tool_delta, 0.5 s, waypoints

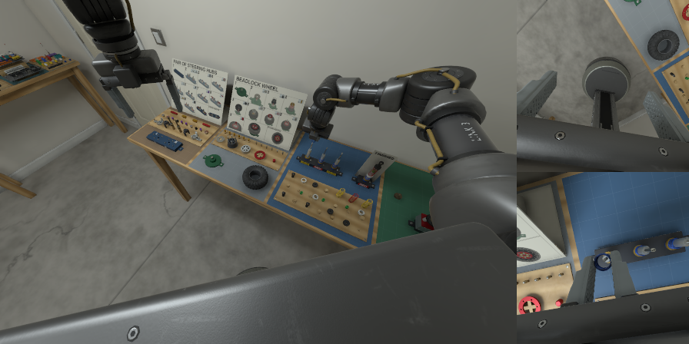R 257 552 586, 20 90 39, 88 0 -47, 21. L -264 263 384, 0 100 0, 98 0 20, 110. Base. Camera 723, 0 81 58, 100 0 0

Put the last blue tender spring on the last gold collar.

R474500555500500500490 L500500500 B500500500
